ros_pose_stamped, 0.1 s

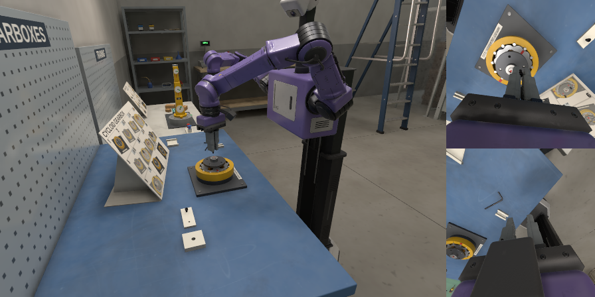R 380 -261 202, 0 0 -100, -71 -71 0, 26. L 506 167 148, -1 1 -100, 90 43 0, 9. Base. Camera 702 979 514, -25 -88 -41, -96 29 -3
right_pose: {position: {x: 0.3801, y: -0.2608, z: 0.2018}, orientation: {x: 0.924, y: -0.381, z: 0.000, w: 0.001}}
right_gripper: {position: 0.0257}
left_pose: {position: {x: 0.5059, y: 0.1665, z: 0.1481}, orientation: {x: -0.532, y: -0.847, z: -0.004, w: 0.006}}
left_gripper: {position: 0.0088}
base: {forward: 0.0000, left: 0.0000, turn_left: 0.000}

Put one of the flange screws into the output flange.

right_pose: {position: {x: 0.3801, y: -0.2601, z: 0.2020}, orientation: {x: 0.924, y: -0.381, z: 0.000, w: 0.001}}
left_pose: {position: {x: 0.5164, y: 0.1243, z: 0.1309}, orientation: {x: -0.417, y: -0.909, z: 0.002, w: -0.001}}
left_gripper: {position: 0.0000}
